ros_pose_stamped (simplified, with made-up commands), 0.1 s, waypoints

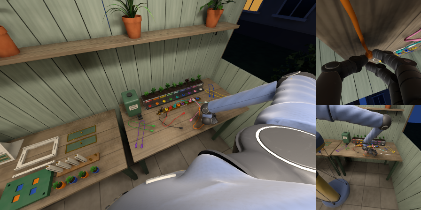R 460 -778 882, 25 -78 -57, 94 5 33, 0, tips 0 -11 175, 15 17 178, -15 4 174. Base. Camera 126 -42 1733, 61 -26 -75, -40 -92 0
pose: {position: {x: 0.4600, y: -0.7781, z: 0.8818}, orientation: {x: 0.662, y: 0.591, z: -0.189, w: 0.421}}
gripper: {position: 0.0000}
thumb: {thumb_x: 0.0000, thumb_y: -0.0114, thumb_z: 0.1746}
index: {index_x: 0.0152, index_y: 0.0168, index_z: 0.1782}
middle: {middle_x: -0.0152, middle_y: 0.0041, middle_z: 0.1739}
base: {forward: 0.0000, left: 0.0000, turn_left: 0.000}

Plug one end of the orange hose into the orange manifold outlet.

pose: {position: {x: 0.4600, y: -0.7784, z: 0.8815}, orientation: {x: 0.664, y: 0.590, z: -0.192, w: 0.417}}
thumb: {thumb_x: 0.0000, thumb_y: -0.0034, thumb_z: 0.1711}
index: {index_x: 0.0152, index_y: 0.0015, index_z: 0.1722}
middle: {middle_x: -0.0152, middle_y: 0.0048, middle_z: 0.1742}
base: {forward: -0.0001, left: 0.0007, turn_left: 0.000}
